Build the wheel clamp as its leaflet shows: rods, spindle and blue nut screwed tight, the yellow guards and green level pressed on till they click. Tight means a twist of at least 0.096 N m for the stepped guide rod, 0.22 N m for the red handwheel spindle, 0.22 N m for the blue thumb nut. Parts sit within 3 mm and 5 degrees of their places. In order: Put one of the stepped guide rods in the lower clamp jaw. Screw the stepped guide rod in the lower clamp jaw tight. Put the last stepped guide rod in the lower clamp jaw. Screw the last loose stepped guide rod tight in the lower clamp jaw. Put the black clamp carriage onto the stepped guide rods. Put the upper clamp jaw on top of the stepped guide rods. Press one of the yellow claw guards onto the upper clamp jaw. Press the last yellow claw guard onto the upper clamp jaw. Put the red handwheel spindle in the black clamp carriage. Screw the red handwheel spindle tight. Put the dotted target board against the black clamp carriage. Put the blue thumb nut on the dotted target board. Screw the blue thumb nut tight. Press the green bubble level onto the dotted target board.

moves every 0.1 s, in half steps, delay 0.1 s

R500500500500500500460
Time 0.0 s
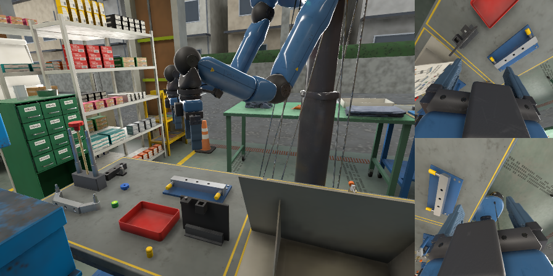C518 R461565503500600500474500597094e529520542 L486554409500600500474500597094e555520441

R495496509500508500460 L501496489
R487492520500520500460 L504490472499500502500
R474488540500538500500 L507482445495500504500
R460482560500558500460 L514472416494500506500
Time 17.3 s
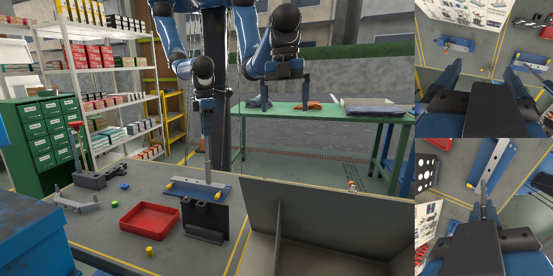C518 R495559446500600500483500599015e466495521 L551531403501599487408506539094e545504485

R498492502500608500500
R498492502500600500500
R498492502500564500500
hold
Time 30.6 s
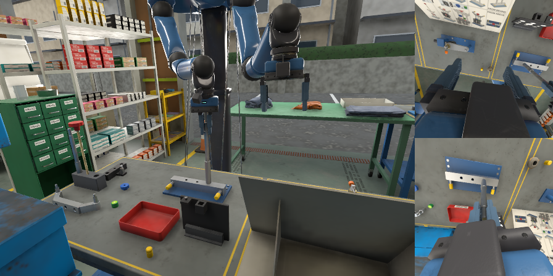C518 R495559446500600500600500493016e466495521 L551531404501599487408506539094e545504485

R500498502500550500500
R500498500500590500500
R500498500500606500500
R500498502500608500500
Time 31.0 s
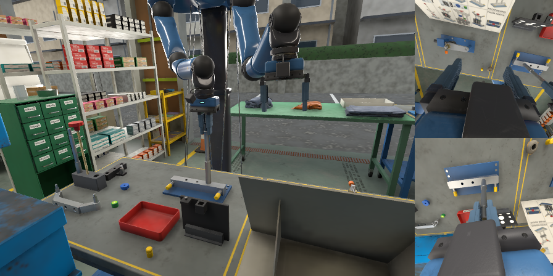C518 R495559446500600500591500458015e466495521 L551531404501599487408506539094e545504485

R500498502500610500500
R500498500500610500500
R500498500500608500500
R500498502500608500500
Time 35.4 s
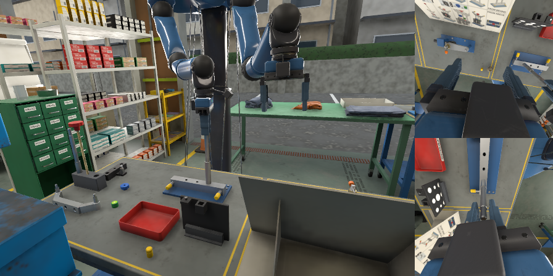C518 R495559447500600500506500600024e466495521 L551531404501599487408506539094e545504485

R500500500500390500500
R500500500500390500500
R500500500500392500500
R500498500500392500500
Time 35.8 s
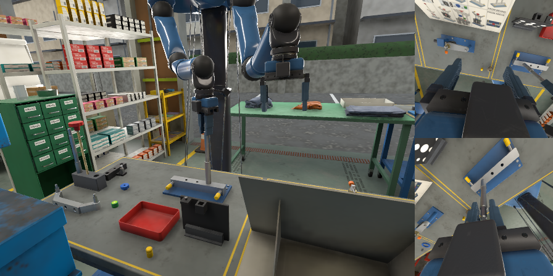C518 R495559447500600500439500579024e466495521 L551531404501599487408506539094e545504485

R500498500500392500500
R500498500500390500500
R500500502500390500500
R500500502500392500500
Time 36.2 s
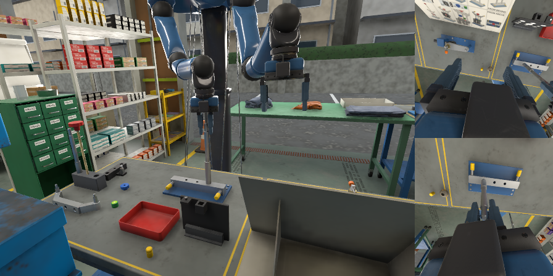C518 R495559447500600500400500498024e466495521 L551531404501599487408506539094e545504485

R500500500500392500500
R500498500500390500500
R500498500500390500500
R500500500498392500500
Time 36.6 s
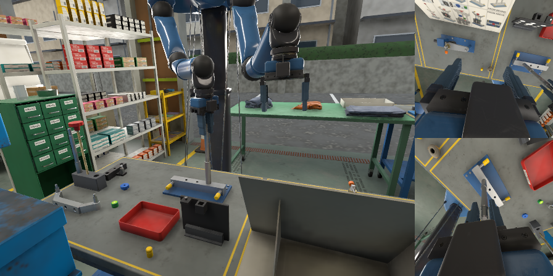C518 R495559447500600500426501432024e466495521 L551531404501599487408506539094e545504485

R500500500498392500500
R498500502500392502500
R500498502500390502500
R500500500500390500500
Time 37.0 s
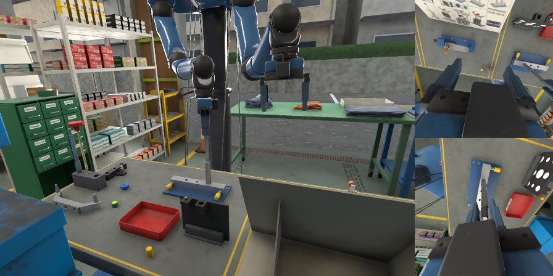C518 R495559447500600500510500400024e466495521 L551531404501599487408506539094e545504485

R500500500500390500500
R500500500500392500500
R500498500500392500500
R500498500500392500500
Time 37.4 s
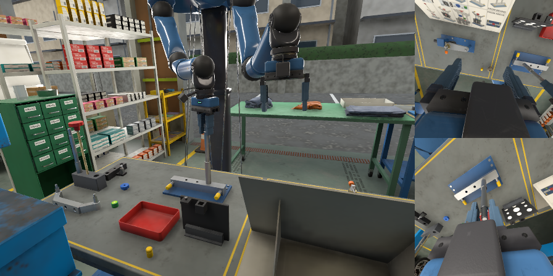C518 R495559447500600500580500440024e466495521 L551531404501599487408506539094e545504485

R500498502500402500500
R500500502500440500500
hold
hold
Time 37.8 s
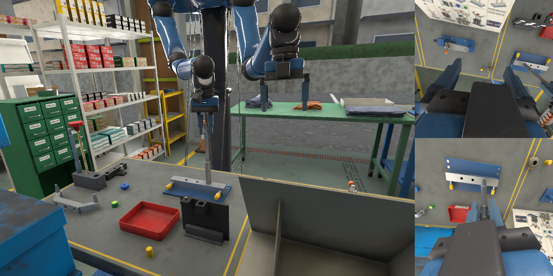C518 R495559447500600500600500493024e466495521 L551531404501599487408506539094e545504485

R500498500500500500476
hold
hold
hold
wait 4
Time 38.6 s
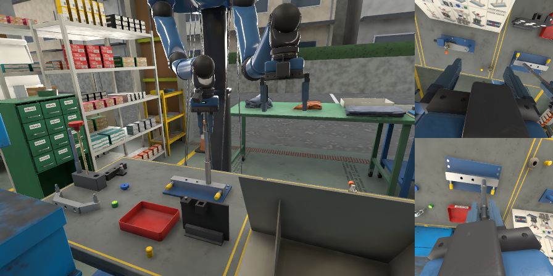C518 R495559447500600500600500493017e466495521 L551531404501599487408506539094e545504485

R500500500
hold
R500500500500510500500
R500500500500550500500
R500500500500590500500
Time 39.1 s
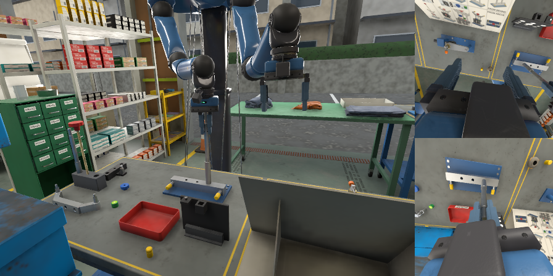C518 R495559447500600500600500490015e466495521 L551531404501599487408506539094e545504485

R500500500500606500500
R500500500500608500500
R498500500500610500500
R498500500500610500500
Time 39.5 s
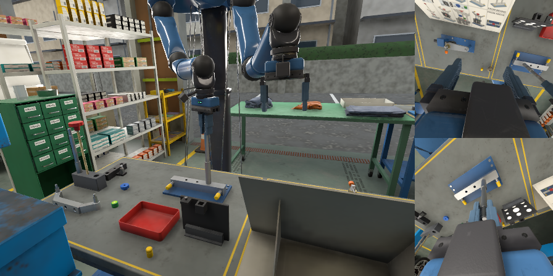C518 R496559447500600500567500426015e466495521 L551531404501599487408506539094e545504485

R498500502500610500500
R498500502500608500500
R498500502500608500500
R498500502500610500500
